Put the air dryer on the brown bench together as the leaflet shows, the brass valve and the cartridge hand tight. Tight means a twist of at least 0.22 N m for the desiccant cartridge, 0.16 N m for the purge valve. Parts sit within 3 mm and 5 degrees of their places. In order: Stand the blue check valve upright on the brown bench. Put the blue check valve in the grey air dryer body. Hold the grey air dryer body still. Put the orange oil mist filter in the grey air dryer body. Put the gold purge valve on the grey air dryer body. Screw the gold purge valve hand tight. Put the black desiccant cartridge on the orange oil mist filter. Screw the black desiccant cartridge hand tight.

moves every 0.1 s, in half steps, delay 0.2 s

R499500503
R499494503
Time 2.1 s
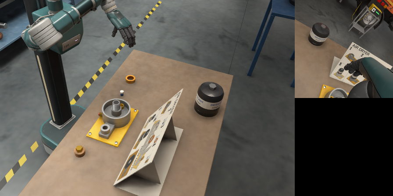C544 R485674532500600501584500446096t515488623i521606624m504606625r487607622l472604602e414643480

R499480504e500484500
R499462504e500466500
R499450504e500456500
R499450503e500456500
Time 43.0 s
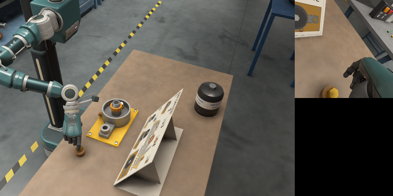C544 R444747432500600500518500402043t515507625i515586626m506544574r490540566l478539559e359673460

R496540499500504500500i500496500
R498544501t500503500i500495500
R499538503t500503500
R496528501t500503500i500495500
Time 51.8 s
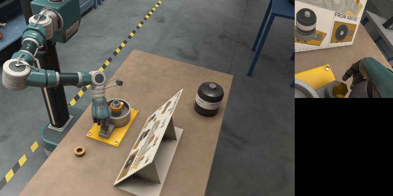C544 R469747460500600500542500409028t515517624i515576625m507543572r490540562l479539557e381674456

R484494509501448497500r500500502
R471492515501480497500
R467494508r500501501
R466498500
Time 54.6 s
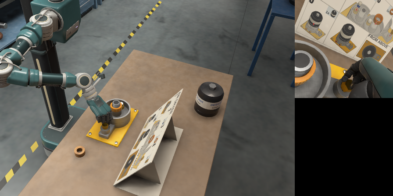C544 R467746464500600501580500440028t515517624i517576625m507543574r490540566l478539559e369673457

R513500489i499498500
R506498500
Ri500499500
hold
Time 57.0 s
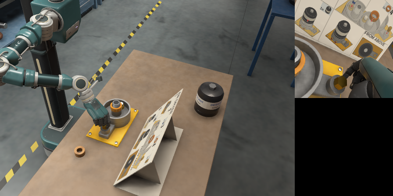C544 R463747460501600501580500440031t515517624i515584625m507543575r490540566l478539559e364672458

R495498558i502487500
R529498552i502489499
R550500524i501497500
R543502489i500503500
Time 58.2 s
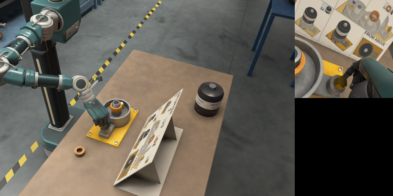C544 R463747460501600501580500440031t515517624i514583625m507543575r490540566l478539559e364672458

R497498558i502488500
R529498552i503490500
R550500524i501497500
R543502489i500502500
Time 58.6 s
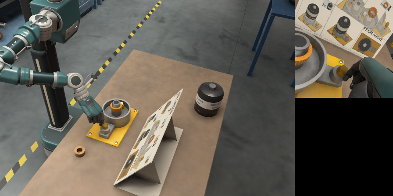C544 R461747469501600500579500439026t515517624i515573625m507543575r490540566l478539559e366673458

R523500466i499504500
R501498462i500504500
R490498468
R500498473i499503500
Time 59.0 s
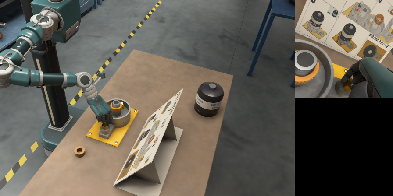C544 R468747466500600501580501440026t515517624i516573625m507543575r490540566l478539559e370674457

R514500479
R516498491i499499500
R508498500i500499500
Ri500499500
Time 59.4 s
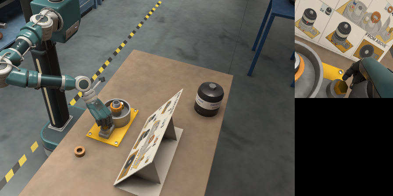C544 R469747460500600501580500440028t515517624i515578625m507543575r490540566l478539559e371674457

Ri500499500
R497500503500502500500t500503500i500497500
R496504501500512500500t500505500i500495500
R498508501498524501500t500505500i500495500
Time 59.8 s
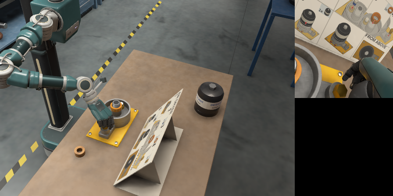C544 R470747460500600501579500439027t515518624i515576625m507543575r490540566l478539559e371674457

R498506501498528501500t500505500i500495500e522502495
R499502503500530500500t500504500i500495500
R499498503500530500500t500504500i500495500
R499500503500530500500t500505500i500494500
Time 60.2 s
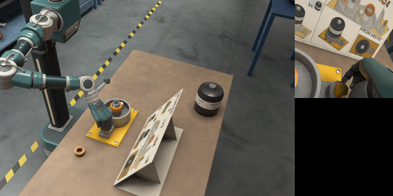C544 R469748459500600501566500425018t515524625i515570626m507543575r490540566l478539559e375675456

R499498503498528501500t500505500i500494500
R499498503498528501500t500501500i500498500
R499498503500530500500t501513496i502487496m500500498r500500499l501500499
R499498503500532500500t503525491i504475490m500500497r500500497l501500497
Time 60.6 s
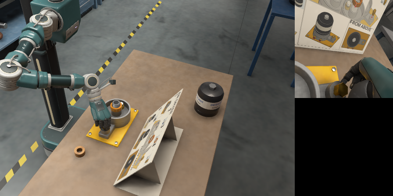C544 R469749459501600500546500411013t514526625i515566626m507543574r490540566l478539559e380676456

R499498503498536501500t505533486i506468485m500500497e537500499
R499498503499546503500t505532487m500500497r500500497l501500497
R498496501501564502500t505533486i506468485m500500497r500500497
R498498501500582500500m500500497l500500498
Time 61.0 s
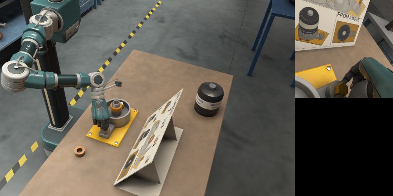C544 R469749459500600501516500401010t514529624i515564625m507543570r490540562l479539556e388677455

R499498503498592501500m500500497r500500497l500500498
R501496502498594501500
R500496500498594501500m500500497r500501497l500501498
R498498501500594500500e557498514
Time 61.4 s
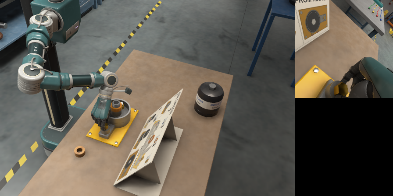C544 R469749460500600500451501413010t513529624i516564625m507543567r490540559l479539554e403681457

R498498501500594500500t507533486m500500497r500501498l500501498e557476514
R499498503500594500500e548468512
R499498503500594500500e542466512
R498498501500594500500m500501499r499501499l500501499e535470510
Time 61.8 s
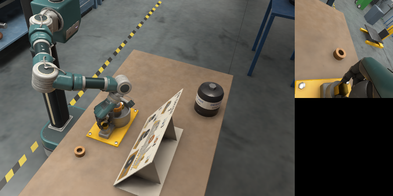C544 R469749460500600500410500457010t513529624i516564625m507544564r490541557l478541552e415678460

R498496501500594500500
R499496503500594500500
R499498503500594500500t508532486r500501499e493510498
R499498503500592500500
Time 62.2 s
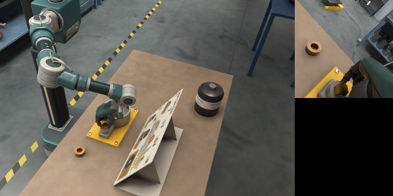C544 R469749460500600500403500526010t513529624i516564625m507544563r490542556l478542551e418675461

R499498503499592498500
R499498503499594498500
R499498503499594498500
R499498503500590500500
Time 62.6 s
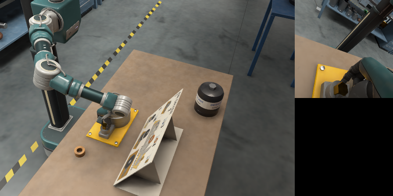C544 R469749460500600500442500582010t515529624i516564625m507544563r490543556l478542551e412677459

R499498503500576500500
R499498503499562498500
R499498503499554498500
R499498503499554498500
